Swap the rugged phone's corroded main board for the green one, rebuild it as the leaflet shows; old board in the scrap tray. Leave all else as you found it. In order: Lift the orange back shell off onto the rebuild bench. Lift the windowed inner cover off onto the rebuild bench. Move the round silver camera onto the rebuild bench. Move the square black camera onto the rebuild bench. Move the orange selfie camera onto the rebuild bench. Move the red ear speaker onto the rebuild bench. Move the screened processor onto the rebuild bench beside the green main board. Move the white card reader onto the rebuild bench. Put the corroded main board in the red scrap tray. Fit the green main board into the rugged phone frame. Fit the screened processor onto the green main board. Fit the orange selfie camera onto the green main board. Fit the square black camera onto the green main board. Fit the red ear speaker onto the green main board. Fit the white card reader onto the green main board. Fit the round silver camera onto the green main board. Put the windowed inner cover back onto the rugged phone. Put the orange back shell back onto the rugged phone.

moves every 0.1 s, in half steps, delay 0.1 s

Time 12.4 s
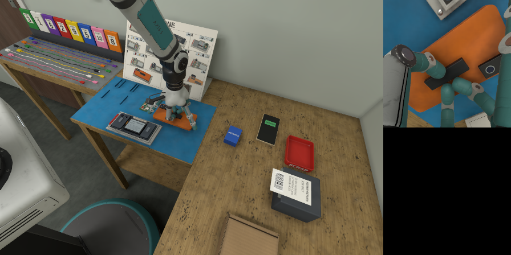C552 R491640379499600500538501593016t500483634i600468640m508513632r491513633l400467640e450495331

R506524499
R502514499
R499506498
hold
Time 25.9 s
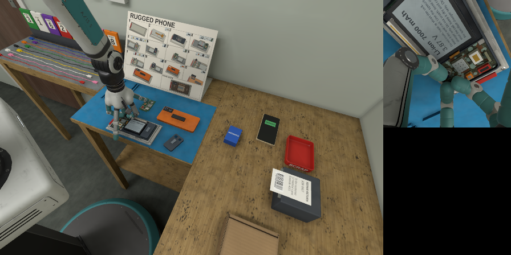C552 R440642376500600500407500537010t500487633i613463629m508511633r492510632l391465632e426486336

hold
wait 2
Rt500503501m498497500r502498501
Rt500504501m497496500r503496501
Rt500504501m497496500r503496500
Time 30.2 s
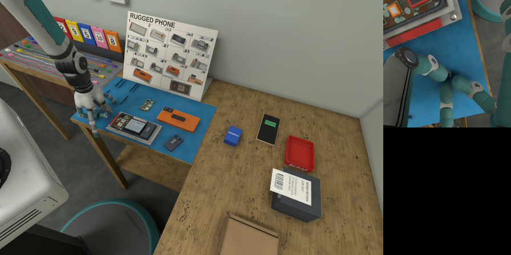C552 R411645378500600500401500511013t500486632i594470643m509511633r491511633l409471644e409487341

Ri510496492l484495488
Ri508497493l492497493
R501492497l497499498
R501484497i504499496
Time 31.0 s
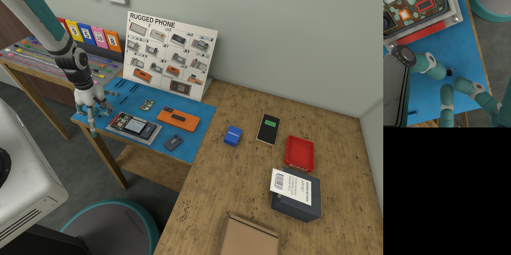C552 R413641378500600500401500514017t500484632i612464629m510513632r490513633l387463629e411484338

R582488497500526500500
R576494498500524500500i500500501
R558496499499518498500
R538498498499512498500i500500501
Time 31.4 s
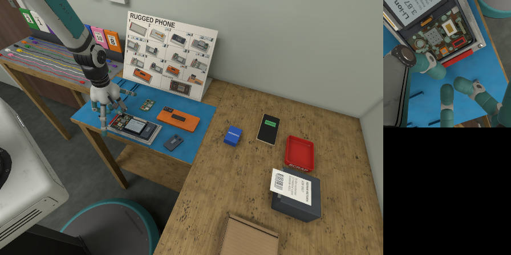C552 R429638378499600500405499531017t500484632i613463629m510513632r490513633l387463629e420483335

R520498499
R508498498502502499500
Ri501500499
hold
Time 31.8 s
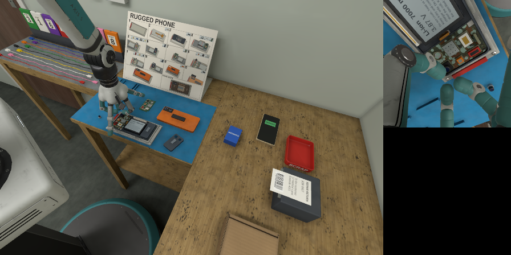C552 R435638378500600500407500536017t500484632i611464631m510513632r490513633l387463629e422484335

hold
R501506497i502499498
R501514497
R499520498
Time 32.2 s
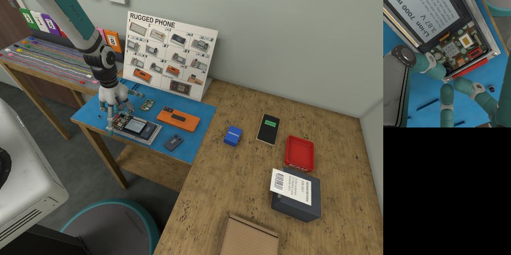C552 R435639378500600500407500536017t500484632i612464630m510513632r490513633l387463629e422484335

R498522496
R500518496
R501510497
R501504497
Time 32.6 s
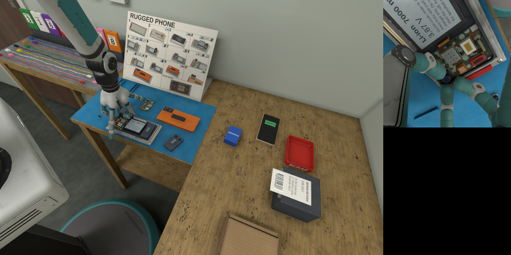C552 R435643378500600500407500536017t500484632i613463629m510513632r490513633l387463629e423487338

hold
hold
Rt500502500m499499500r501499500
Rt500505500m497496500r503496500
hold
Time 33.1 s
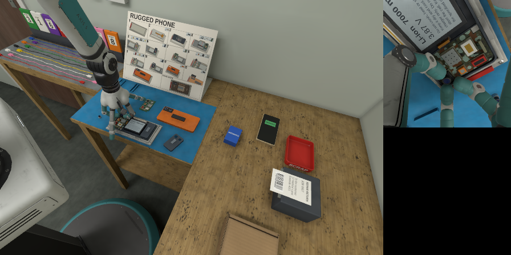C552 R435644378500600500407500536016t500484632i613463629m510513632r490513633l387463629e424487339

Rt500505500m497496500r503496500
Rt500501498i499500501m499499498r501499498
Rt500502498i497501502l502501502
R499500498i496501503l504501503
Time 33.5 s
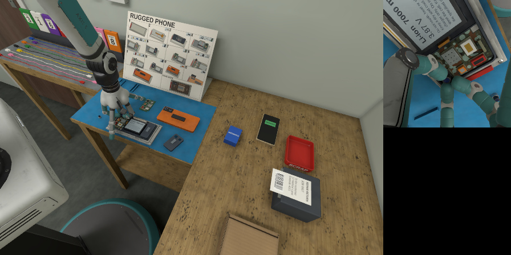C552 R435643378500600500407500536012t500487633i613463629m508511633r492511633l387463629e423487339

R499492498i497501503l504501504
R501482497t500501499i495502504l503501503
R501472497i495502504l505502504
R501468497i497501503l502501502
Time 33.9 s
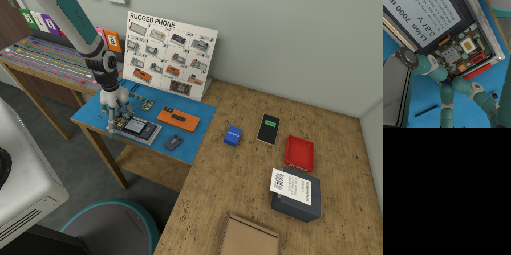C552 R435642378500600500407500536012t500487633i609464633m508512632r492512632l391464633e423486338

R499478498i498501502
hold
Ri499500500l498499498
hold
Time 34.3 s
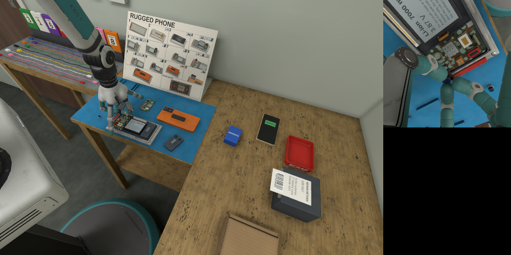C552 R434638378500600500407500536012t500487632i605466636m508511632r492512632l393465635e422484335

R499498498i500500499
R491498500500504500500i499500501
R478498505500508500500
R457500513500516500500
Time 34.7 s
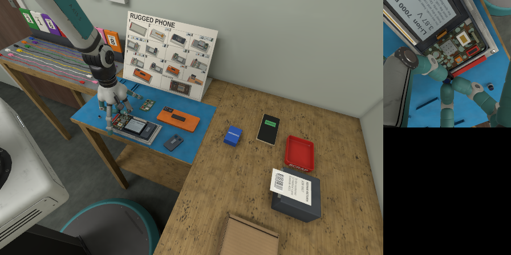C552 R433638378500600500407500538012t500487632i604466636m508511632r492512632l396466637e422484335

R441502520500524500500
R429512524500528500500
R430522521500528500500
R451530515501520502500
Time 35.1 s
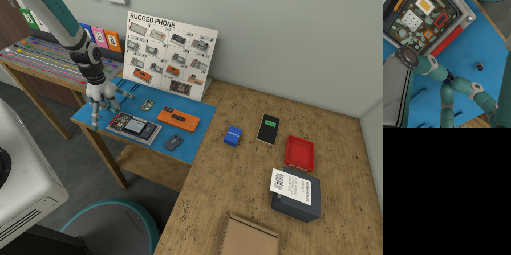C552 R420640383500600500415501553012t500487632i603466637m508511632r492512632l396466637e415485338

R474532507501510502500
R491526500
R499516498
hold
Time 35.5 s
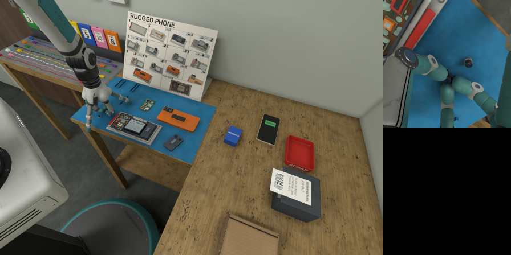C552 R415646385500600500419500559012t500487632i603466637m508511632r492512632l396466637e412490344

R501500497
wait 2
Rm500499500r500499500l498500499
Rt500501500m500499500r500499500l499500500
Rt500499500m500501500r500501500
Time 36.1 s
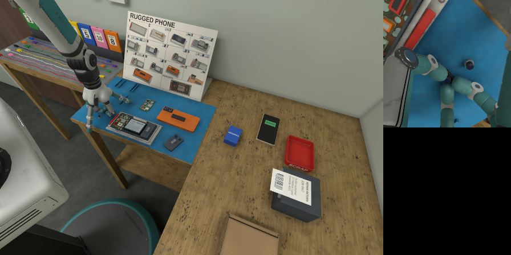C552 R415647385500600500419500559012t500487632i603466637m508511632r492512632l396466637e412491344

Rm501501500r499501500
Rt500498500m501502500r499502500
Rt500498500m501501500r499501500
R499496498
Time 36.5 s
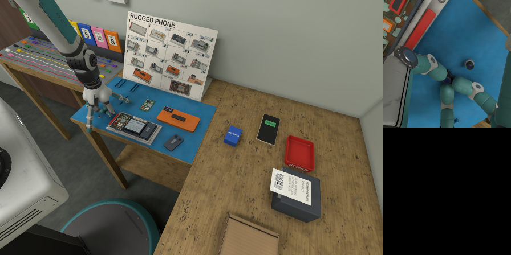C552 R415647385500600500419500559014t500486632i603466637m509512633r491512633l396466637e412491344

R499490498
R501486497i501500500
R500484496i505499496l495498496
R501486497i507498494
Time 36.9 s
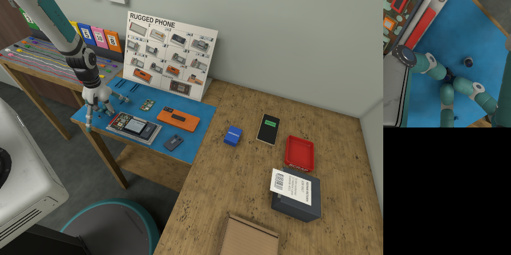C552 R415645385500600500419500559016t500484632i604466637m510513632r491513633l396466637e412490343

Rt500499500i507498494l493498493
Ri505498495l496499496
Ri503499497m500501500l496499497
Ri502499498l498499498
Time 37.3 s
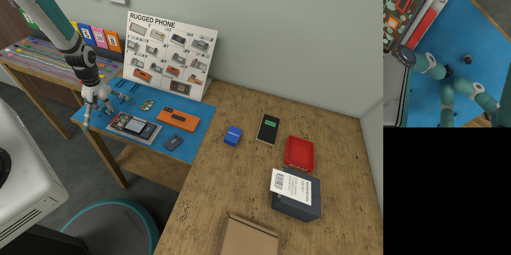C552 R415644385500600500419500559016t500484632i611464631m510513632r491513633l392465634e412489342

R501492497500502500500t500503500m498498500r502498500l495498495
R503482494500504500500t500502499m499498499r501498499
R514476488500514500500t500507495i496501504m496494495r504494495l501500501
R527474479500528500500t500502500i500501500m499498500r501499500l498500498
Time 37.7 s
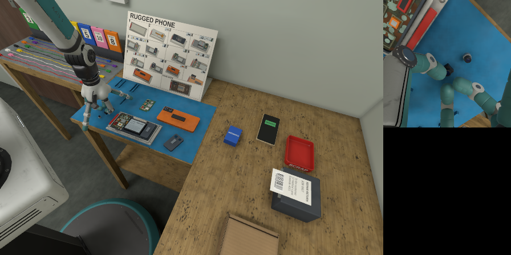C552 R415642385500600500420500560014t500485632i613463629m509512632r491512633l389464631e412487341

R540478470500542500500t500503498i498501502m498497498r502497498l501500501
R552484461502552499500t500498503i501500499m501502502r499502502l498500498
R555492458500554500500t500501500i502499498m499499500r501499500l499500500
R548496463500550500500t500505497i500499500m497496497r503496497l505502504
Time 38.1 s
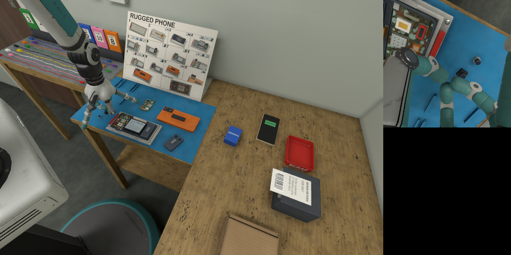C552 R422638380500600500436500577008t500488630i609465632m507509631r493509631l389464630e416483336

R537498471499538498500t500499501i504499496m500501501r500501501l499500499
R524498481499524498500t500498502
R514498488500514500500l498499498
Ri504499496l498499498
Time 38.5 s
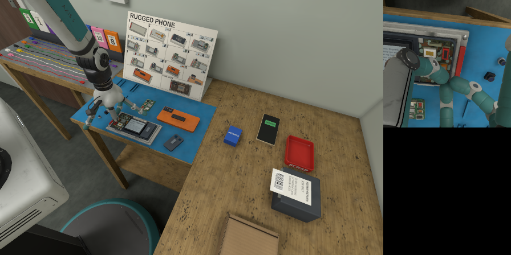C552 R432638373500600500466500594008t500488631i610464632m507509631r493509631l391465633e421482333

Rl498499498
hold
Rl496499496
R501504497
R501510497
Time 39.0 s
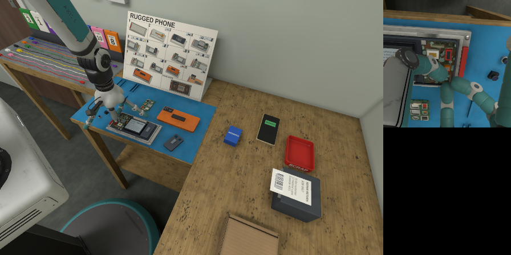C552 R432638373500600500468500595010t500487632i611464631m508511632r492510632l391465633e421482333

R499516498l498499498
R499520498
R499520498
R501514497
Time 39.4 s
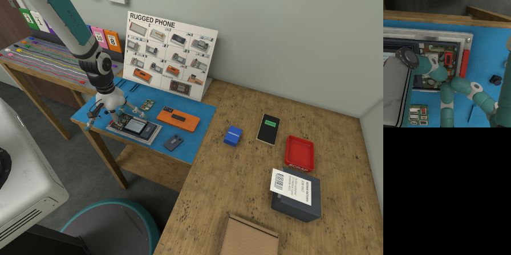C552 R432641373500600500468500595010t500487632i611464631m508511632r492510632l392465634e422484336

R501508497l496499496
hold
Rl497499498
hold
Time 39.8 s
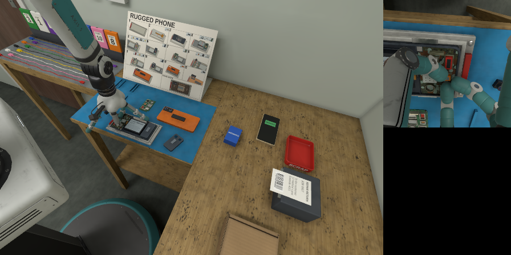C552 R432644373500600500468500595010t500488632i611464631m508511632r492510632l392465634e423486337

Rl496499496
Rt500499501l496499496
Rt500503500i502499498m498498500r502498500l497499497
Rt500504500m497496500r503496500
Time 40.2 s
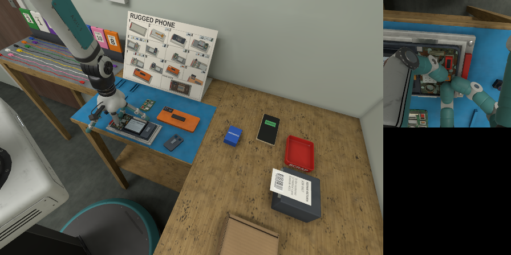C552 R432644373500600500468500595010t500488632i611464631m508511632r492510632l390464631e423486337

Rt500505500
Rt500500501m497496500r503496500
Rt500501499m499499499r501499499
Rt500502497i498500501m498498497r502498497l504501504
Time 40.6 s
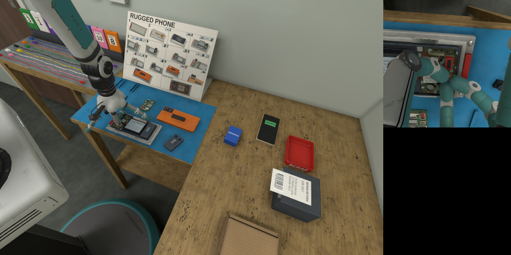C552 R432643373500600500468500595005t500490633i612464630m507509634r493508634l387464629e423486337

R500496496i496501503l505502505
R501488497t500503499i496501504m497498498r503498498l506502505
R499478498t500503499i498501502
R499470498l503501502
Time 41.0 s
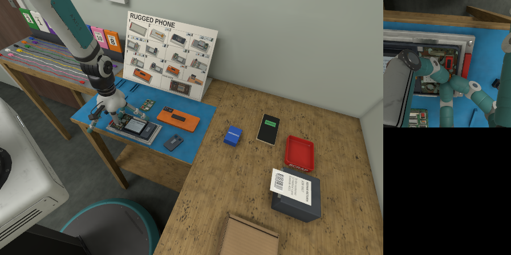C552 R432643373500600500468500595005t500490632i606465635m507508633r493508633l391465633e422485337

R501472497l505501503
R501484497l505501503
Rl504501503
hold
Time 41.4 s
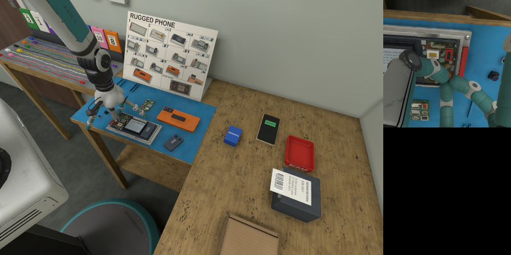C552 R432638373500600500468500595005t500490633i607465635m507509634r493508633l397466637e421482333

hold
R491498505
R477498512
R457498525
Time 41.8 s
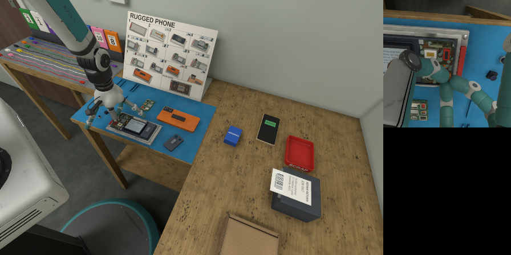C552 R431638374500600500468500595005t500490633i607466635m507509634r493508633l399467638e421482333

R438498537
R421500548500502500500
R411504554
R414512552500502500500
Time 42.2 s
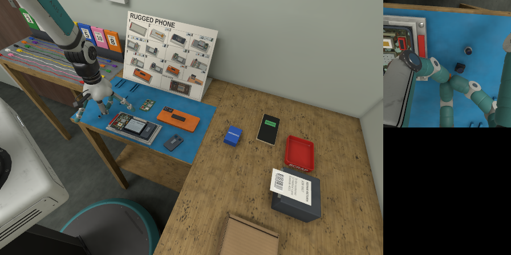C552 R417638383500600500469501595005t500490633i607466635m507509634r493508633l399467638e414484337

R428522543500502500500
R454530529503502501500
R475532513
R493524504t500503498r503498497
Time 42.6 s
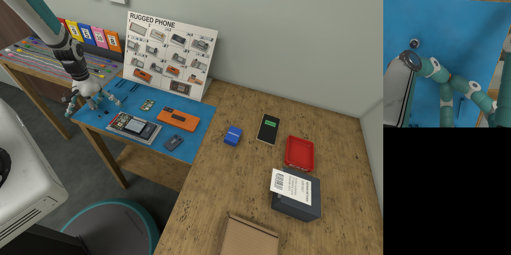C552 R404644391501600500470501595005t500491633i607466635m507509634r493508633l399467638e405490344

R499514498i499500500l501500501
R501506497i499500501
Rl502501501
Ri497501502l501501501
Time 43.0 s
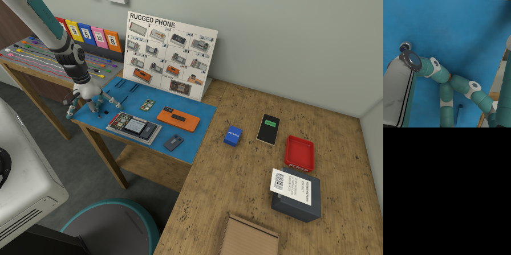C552 R403647392500600500470500595005t500491633i606466636m507509634r493508633l399467638e404493346

Ri499500501
Rt500502498m498498498r502498498
Rt500501499i502499499m499499499r501499499l501500500
Rt500499500m500501500r500501500l500500499
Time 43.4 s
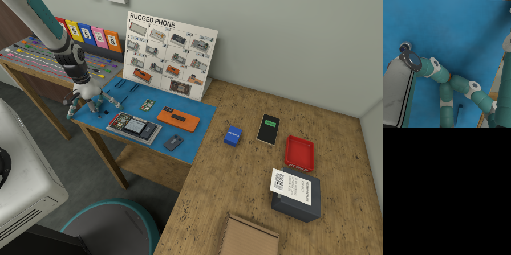C552 R403647392501600500470500595005t500491633i605466636m507509634r493508633l399467639e404493346

Rm501501500l500500499
Rt500498500i501500499r499501500l500500501
Rt500498500m501502500r499501500l501500501
Rt500496500m502503500r498503500
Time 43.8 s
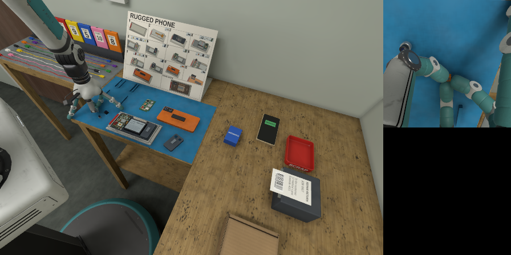C552 R403647392501600500470500595007t500489633i604466637m508509634r492509633l397467638e404493346

Rt500495500m502504500r498504500l498499498
Ri507498494l494498495
Ri508498493m501502499r499502499l492498494
R499498498i507498494l488496490
